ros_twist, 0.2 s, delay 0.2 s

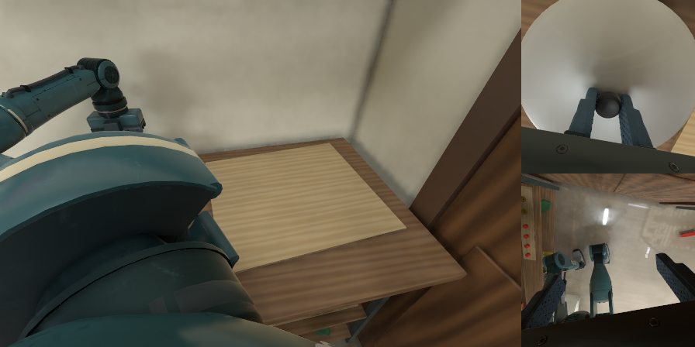R 338 -238 251, 0 0 -100, 1 -100 0, 110. L 80 691 115, -3 -4 -100, 91 -40 -2, 27. Base. Head 55 40. Camera 77 70 485, 43 63 -65, 82 -57 0

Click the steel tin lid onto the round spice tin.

right_twist: {linear: {x: 0.000, y: 0.000, z: 0.000}, angular: {x: 0.00, y: 0.00, z: 0.00}}
right_gripper: {position: 0.110}
left_twist: {linear: {x: -0.009, y: -0.012, z: -0.010}, angular: {x: 0.00, y: 0.00, z: 0.00}}
left_gripper: {position: 0.000}
cmd_vel: {linear: {x: 0.000, y: 0.000}, angular: {z: 0.00}}
head: {pan: 0.00, tilt: 0.00}
